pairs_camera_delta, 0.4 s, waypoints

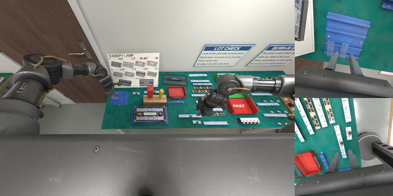R 349 97 678, 0 48 88, 1 88 -48, 27. L -287 -25 833, 0 48 88, -2 88 -48, 34. Base. Camera 783, 0 -48 -88

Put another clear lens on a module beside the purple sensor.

R: position x=+0 y=+0 z=+0 rotation rx=-0.1 ry=+0.0 rz=+0.0 | L: position x=+0 y=+20 z=+35 rotation rx=+0.1 ry=+0.5 rz=+0.9 | base forward=+0 left=+0 turn_left=+0.0
